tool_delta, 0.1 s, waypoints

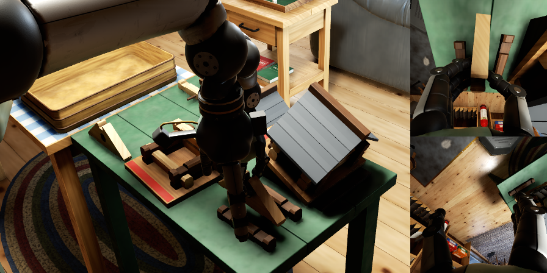R -15 520 599, 0 100 0, -16 0 99, 126, tips 0 -75 145, 23 74 147, 0 74 147, -23 74 147. L 19 779 934, 0 100 1, 78 -1 63, 21, tips 0 20 144, 23 -19 147, 0 -19 146, -23 -19 146. Base. Camera 1680, -6 57 82, 99 10 0

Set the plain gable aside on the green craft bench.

R500501500500500500500 L538497465501499501486t500485494i500509497m500508497r500508497 B500500500
